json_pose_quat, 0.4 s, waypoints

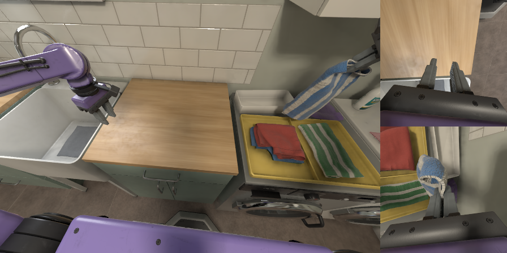R 591 -457 342, 44 9 -89, 88 16 45, 9. L 433 351 182, 0 0 -100, -97 23 0, 30. Base. Head 6 52. Camera 125 8 565, 61 6 -79, 10 -99 0
{"right": {"position": [0.591, -0.457, 0.342], "rotation": [0.146, 0.622, 0.747, 0.182], "gripper": 0.009}, "left": {"position": [0.433, 0.351, 0.182], "rotation": [0.001, -0.621, 0.784, 0.001], "gripper": 0.030}, "base": [0.000, 0.000, 0.000], "head": [0.104, 0.907]}

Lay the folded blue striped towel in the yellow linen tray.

{"right": {"position": [0.609, -0.575, 0.312], "rotation": [0.168, 0.684, 0.688, 0.176], "gripper": 0.005}, "left": {"position": [0.433, 0.350, 0.182]}}
